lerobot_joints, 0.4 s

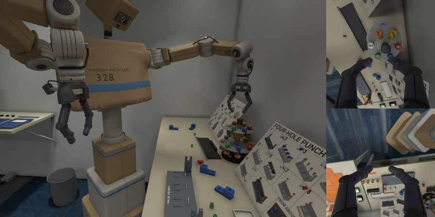R joints 125 35 -117 119 -71 22 45, 347 -253 1097, 0 0 -100, -57 82 0, 38, tips 0 -27 146, 0 27 147. L joints 114 45 -129 61 -78 24 -46, 442 500 1058, 0 0 -100, 86 51 1, 38, tips 0 28 146, 0 -27 146. Torso joints 600. Base. Camera 830 -371 1291, -72 64 -26, 66 75 1
{"right_j1.pos": 125.3, "right_j2.pos": 35.1, "right_j3.pos": -117.3, "right_j4.pos": 118.7, "right_j5.pos": -71.1, "right_j6.pos": 21.8, "right_j7.pos": 45.3, "right_grip.pos": 30, "right_thumb_x.pos": 0.0, "right_thumb_y.pos": -27.2, "right_thumb_z.pos": 145.7, "right_index_x.pos": 0.0, "right_index_y.pos": 26.9, "right_index_z.pos": 146.8, "left_j1.pos": 113.7, "left_j2.pos": 45.4, "left_j3.pos": -129.0, "left_j4.pos": 61.5, "left_j5.pos": -78.1, "left_j6.pos": 24.2, "left_j7.pos": -46.4, "left_grip.pos": 30, "left_thumb_x.pos": 0.0, "left_thumb_y.pos": 27.6, "left_thumb_z.pos": 146.2, "left_index_x.pos": 0.0, "left_index_y.pos": -27.5, "left_index_z.pos": 146.3, "t1.pos": 599.9, "forward.pos": 0.0, "left.pos": 0.0, "turn_left.pos": 0.0}

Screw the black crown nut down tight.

{"right_j1.pos": 125.4, "right_j2.pos": 35.1, "right_j3.pos": -117.3, "right_j4.pos": 118.5, "right_j5.pos": -71.1, "right_j6.pos": 21.9, "right_j7.pos": 45.2, "right_grip.pos": 30, "right_thumb_x.pos": 0.0, "right_thumb_y.pos": -27.2, "right_thumb_z.pos": 145.7, "right_index_x.pos": 0.0, "right_index_y.pos": 27.5, "right_index_z.pos": 146.8, "left_j1.pos": 124.4, "left_j2.pos": 46.9, "left_j3.pos": -127.4, "left_j4.pos": 94.7, "left_j5.pos": -77.1, "left_j6.pos": 21.2, "left_j7.pos": -7.0, "left_grip.pos": 30, "left_thumb_x.pos": 0.0, "left_thumb_y.pos": 27.6, "left_thumb_z.pos": 146.3, "left_index_x.pos": 0.0, "left_index_y.pos": -27.6, "left_index_z.pos": 146.2, "t1.pos": 599.1, "forward.pos": 0.0, "left.pos": 0.0, "turn_left.pos": 0.0}
